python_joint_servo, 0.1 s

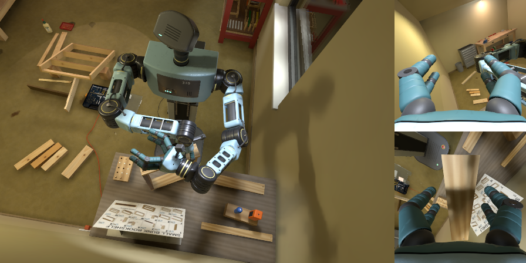R joints 98 3 -82 88 -84 99 -123, 400 73 450, 3 -1 -100, 87 49 2, 85, tips 19 -50 131, 19 51 131, -19 51 131, -19 -50 131. L joints 83 13 -42 61 142 -77 13, 497 -49 744, -35 -93 7, -88 30 -37, 85, tips 19 50 131, 19 -51 131, -19 -51 131, -19 50 131. Torso joints 891. Base. Camera 733 99 1441, -41 2 -91, -13 99 8
right.servo_j([1.716, 0.055, -1.436, 1.539, -1.458, 1.724, -2.153])
right.gripper.move(0.085)
right.move_thumb(0.019, -0.050, 0.131)
right.move_index(0.019, 0.051, 0.131)
right.move_middle(-0.019, 0.051, 0.131)
right.move_ring(-0.019, -0.050, 0.131)
left.servo_j([1.455, 0.225, -0.725, 1.057, 2.471, -1.347, 0.236])
left.gripper.move(0.085)
left.move_thumb(0.019, 0.050, 0.131)
left.move_index(0.019, -0.051, 0.131)
left.move_middle(-0.019, -0.051, 0.131)
left.move_ring(-0.019, 0.050, 0.131)
torso.move(0.891)
base.move(0.000, 0.000, 0.000)

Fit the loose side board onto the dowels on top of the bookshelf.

right.servo_j([1.718, 0.045, -1.435, 1.529, -1.458, 1.726, -2.175])
right.gripper.move(0.081)
right.move_thumb(0.019, -0.047, 0.131)
right.move_index(0.019, 0.047, 0.131)
right.move_middle(-0.019, 0.048, 0.131)
right.move_ring(-0.019, -0.047, 0.131)
left.servo_j([1.454, 0.229, -0.724, 1.061, 2.471, -1.347, 0.237])
left.gripper.move(0.084)
left.move_index(0.019, -0.050, 0.131)
left.move_ring(-0.019, 0.051, 0.131)
